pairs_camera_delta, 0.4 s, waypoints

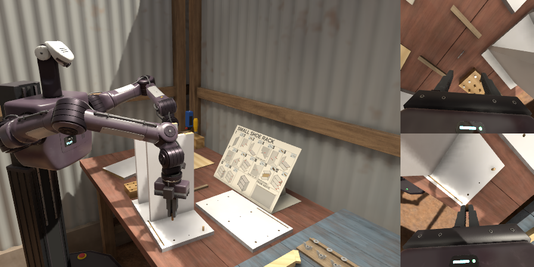R -96 274 1027, -2 95 30, 97 8 -22, 6. L -139 149 1440, 0 96 29, -32 28 -90, 66. Base. Camera 711, 1 -95 -31

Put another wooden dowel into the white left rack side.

R: position x=+3 y=+48 z=+18 rotation rx=-0.1 ry=+2.7 rz=+0.2 grip=-6 | L: position x=-1 y=+0 z=-1 rotation rx=+0.2 ry=+0.3 rz=+0.5 | base forward=+0 left=+0 turn_left=+0.0
